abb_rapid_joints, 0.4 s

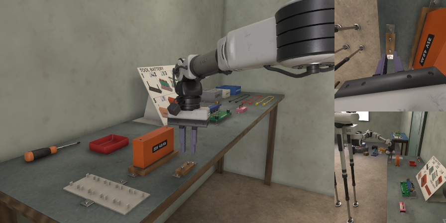R joints -79 96 99 119 89 79 -145, 639 144 59, 0 0 -100, 97 25 0, 18. Torso joints 638. Base. Camera 318 763 323, 52 -82 -22, -85 -53 -1
MoveAbsJ [-78.5,96.1,99.3,119.1,89.1,78.9,-144.5], vmax, fine, tool0;
g_MoveTo 17.7;
Set_torso [637.6];
Set_base [0.0,0.0,0.0];

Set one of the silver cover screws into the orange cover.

MoveAbsJ [-78.4,95.5,100.1,118.7,89.5,78.5,-144.1], vmax, fine, tool0;
